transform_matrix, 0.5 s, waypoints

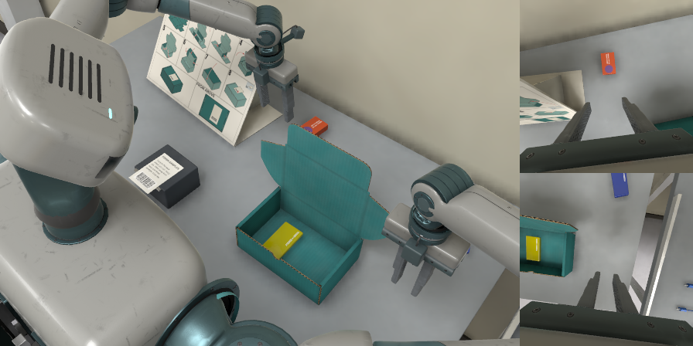R 474 -249 188, 0 0 -100, 2 -100 0, 30. L 707 266 154, 14 -1 -99, -5 -100 1, 73. Base. Camera -56 -373 1038, 49 45 -75, 67 -74 -1
right matrix: 1.000 0.020 0.001 0.474 0.020 -1.000 -0.004 -0.249 0.001 0.004 -1.000 0.188; gripper: 0.030
left matrix: 0.989 -0.045 0.142 0.707 -0.044 -0.999 -0.014 0.266 0.142 0.008 -0.990 0.154; gripper: 0.073
base: 0.000 0.000 0.000

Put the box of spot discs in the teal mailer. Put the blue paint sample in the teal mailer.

right matrix: 0.997 0.079 0.000 0.553 0.079 -0.997 -0.003 -0.248 -0.001 0.003 -1.000 0.167; gripper: 0.035
left matrix: 0.978 -0.067 0.196 0.763 -0.064 -0.998 -0.021 0.241 0.197 0.008 -0.980 0.125; gripper: 0.075
